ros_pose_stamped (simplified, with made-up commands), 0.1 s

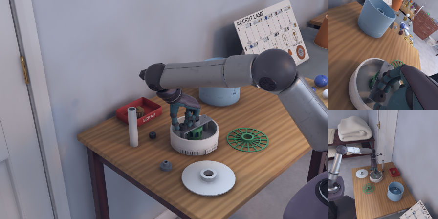R 554 114 95, 1 4 -100, -8 -100 -4, 28, tips 15 24 124, 24 68 125, 6 67 124, -10 41 65, -21 39 58. Base. Camera -273 967 867, 63 -59 -52, -69 -72 -2
pose: {position: {x: 0.5542, y: 0.1142, z: 0.0951}, orientation: {x: -0.999, y: 0.041, z: -0.003, w: 0.020}}
gripper: {position: 0.0284}
thumb: {thumb_x: 0.0146, thumb_y: 0.0245, thumb_z: 0.1241}
index: {index_x: 0.0237, index_y: 0.0684, index_z: 0.1253}
middle: {middle_x: 0.0055, middle_y: 0.0674, middle_z: 0.1245}
ring: {ring_x: -0.0102, ring_y: 0.0410, ring_z: 0.0649}
little: {little_x: -0.0213, little_y: 0.0393, little_z: 0.0583}
base: {forward: 0.0000, left: 0.0000, turn_left: 0.000}

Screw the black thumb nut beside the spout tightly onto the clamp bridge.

pose: {position: {x: 0.5539, y: 0.1154, z: 0.0944}, orientation: {x: -0.959, y: -0.282, z: -0.008, w: 0.015}}
gripper: {position: 0.0290}
thumb: {thumb_x: 0.0153, thumb_y: 0.0239, thumb_z: 0.1241}
index: {index_x: 0.0237, index_y: 0.0689, index_z: 0.1254}
middle: {middle_x: 0.0058, middle_y: 0.0685, middle_z: 0.1248}
ring: {ring_x: -0.0102, ring_y: 0.0400, ring_z: 0.0659}
little: {little_x: -0.0216, little_y: 0.0395, little_z: 0.0592}
